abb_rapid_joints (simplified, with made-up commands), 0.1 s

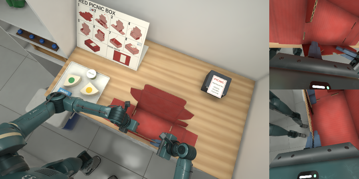R joints 48 28 -49 72 88 -90 -81, 479 -113 39, -26 55 -79, 93 38 -5, 3. L joints 44 21 -59 98 51 -84 83, 450 10 41, 13 -31 -94, 37 -87 33, 0. Torso joints 488. Base. Camera 376 -84 967, 23 25 -94, 73 -68 0
T_ROB_R: MoveAbsJ [47.5,28.2,-49.5,72.2,87.8,-89.5,-80.9], v10, fine, tool0;
T_ROB_R: g_MoveTo 2.8;
T_ROB_L: MoveAbsJ [44.5,20.8,-59.1,98.1,51.2,-84.2,83.5], v10, fine, tool0;
T_ROB_L: g_MoveTo 0.0;
Set_torso [488.4];
Set_base [0.0,0.0,0.0];

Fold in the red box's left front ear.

T_ROB_R: MoveAbsJ [47.4,27.8,-49.6,71.6,88.0,-89.6,-81.4], v30, fine, tool0;
T_ROB_R: g_MoveTo 0.0;
T_ROB_L: MoveAbsJ [44.6,20.0,-59.9,98.3,50.7,-84.0,84.5], v80, fine, tool0;
